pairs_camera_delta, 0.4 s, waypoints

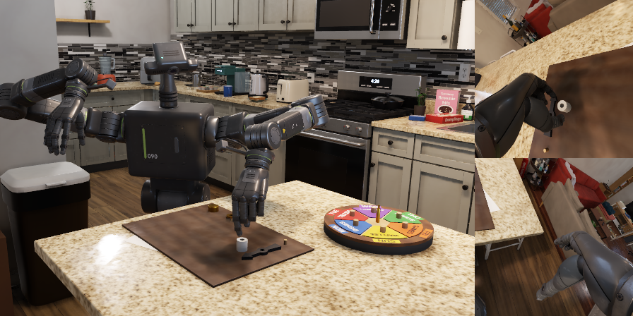R -468 -34 1358, -1 97 24, -20 23 -95, 96, tips 15 -12 123, 21 106 124, 4 106 125, -13 107 122, -28 104 102. L 14 160 1127, -1 97 24, 32 -22 92, 25, tips 15 -20 124, 15 -74 126, 6 -44 74, -10 -41 66, -21 -40 59. Base. Camera 484, 1 -97 -23

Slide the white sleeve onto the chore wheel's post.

R: position x=+0 y=+0 z=+0 | L: position x=-2 y=+35 z=+4 rotation rx=-0.1 ry=-0.2 rz=+0.7 thumb thumb_x=+0 thumb_y=+0 thumb_z=+0 index index_x=+0 index_y=+0 index_z=+0 middle middle_x=+0 middle_y=+0 middle_z=+0 ring ring_x=+0 ring_y=+0 ring_z=+0 little little_x=+0 little_y=+0 little_z=-1 | base forward=+0 left=+0 turn_left=+0.0
